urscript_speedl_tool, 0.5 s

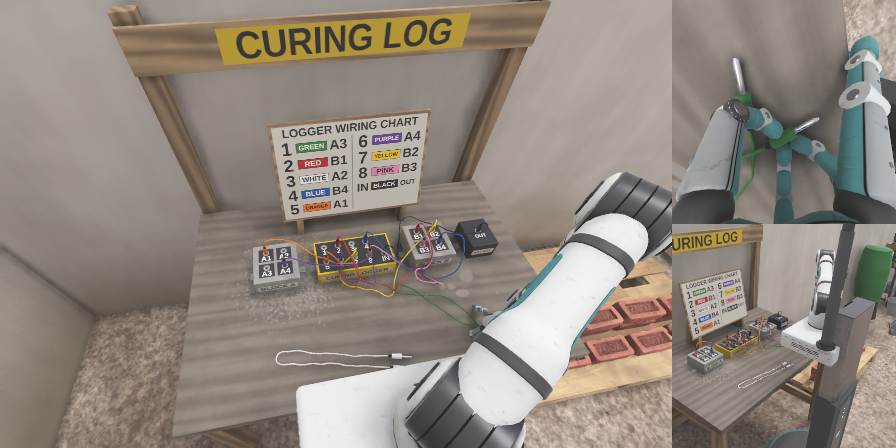R 464 977 351, 0 100 1, -91 0 -41, 15, tips 0 -16 130, 103 -34 138, 9 13 131, -9 13 131, -108 -35 134. Base. Camera 976, 0 76 65, 100 0 0

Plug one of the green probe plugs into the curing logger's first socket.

speedl(in_tool([0.000, 0.000, 0.000, 0.00, 0.00, 0.00]), a=5)
rq_move(255)
set_thumb([0.000, 0.010, -0.007])
set_index([-0.014, 0.005, 0.012])
set_middle([-0.005, -0.006, -0.006])
set_ring([0.006, -0.008, -0.005])
set_little([0.016, 0.005, 0.014])
set_base([0.000, 0.000, 0.000])
